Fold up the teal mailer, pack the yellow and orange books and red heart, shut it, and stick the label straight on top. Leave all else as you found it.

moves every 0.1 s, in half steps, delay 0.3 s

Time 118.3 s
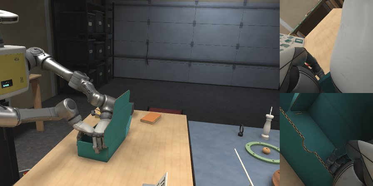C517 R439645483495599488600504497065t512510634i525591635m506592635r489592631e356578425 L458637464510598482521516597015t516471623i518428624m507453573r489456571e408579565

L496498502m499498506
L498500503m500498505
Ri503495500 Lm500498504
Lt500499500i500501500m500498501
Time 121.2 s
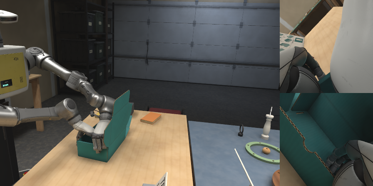C517 R438645483495599488600505497066t512510634i525593635m506592635r489592631e356578425 L458637463511598483520515597012t516475622i520443623m507450570r489456568e406579561

Ri502491500 L498548511t501493500i500501500m500500504
L498538511t500498500i500501500m500500503
L497530508t500501500i500499500m500500502e501512513
Ri501492501 L497520508t500501500
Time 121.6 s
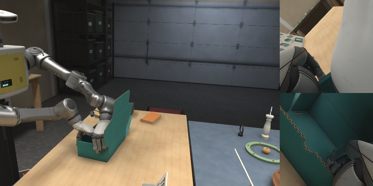C517 R438645484495599488600505497065t512510634i525592635m506592635r489592631e357578425 L458637463512598483520514597012t516475622i520444622m507450569r489456568e406578561

L496510509t500501500i500498500m500500502
Ri501493501 L498500511t500501500
Ri501494501 L497492508t499504500i499496500
Ri501495501 L498486506m500501501
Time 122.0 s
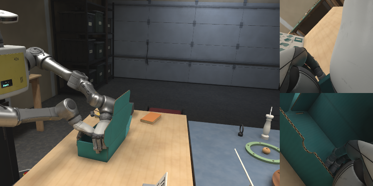C517 R439645483495599488600505497065t512510634i526590635m506592635r489592631e356578425 L458638463511598483520514597014t515476622i520443623m507449568r489456568e407578563

Rr499500500 L498486503t500502500i500497500m500501501
Ri501496500 Lt500499500i500498500
Ri501497500 Lt500498500i500499500
Rr499499500 Lt500497500i499496500m500502504r500500501
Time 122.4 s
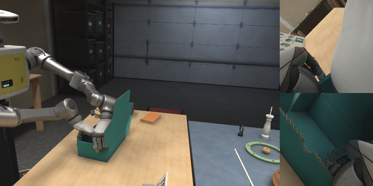C517 R439645483495599488600504497064t512510634i525589636m506592635r489593631e356577425 L458636464510598483519515597019t515479622i519439623m507449570r489456568e408578566

Li499500501m500504509r500500503
Ri501497500 L498502503t501495500i500503501m500503508
Ri501498500 L498504503t501495500
L501504503t501495500i501505500
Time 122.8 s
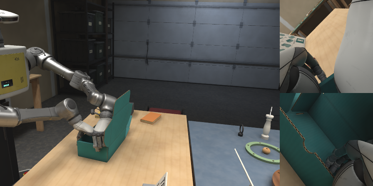C517 R439645484495599488600505497065t512510634i525590635m506592635r489593631e356577425 L458635464510598482519516597019t515478622i519437623m507450572r489456569e409578566

Ri501498501r500498500 L501506503t501495501i501505500
Lt501495500i501505499
Ri502498501 L499508504t500499500i500501499
Rr500501500 L501510503t501489497i502512493m500499500r500500498
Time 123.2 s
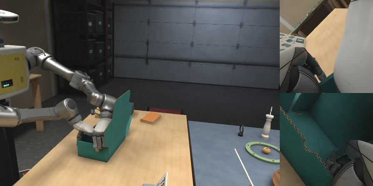C517 R439645484495599488600505497065t512510634i525590635m506592635r488593631e356577425 L458635464510598482520516597011t516473622i519439624m507453579r489456571e408578566

Rr500501500 L501514503t502477492i504522485m500500497r500500497
L501518503t503469487i506528479m500500497r500500497
Ri501498501 L499522504t503470488m500500497r500500497
L499528504t503469488m500500497r500500497
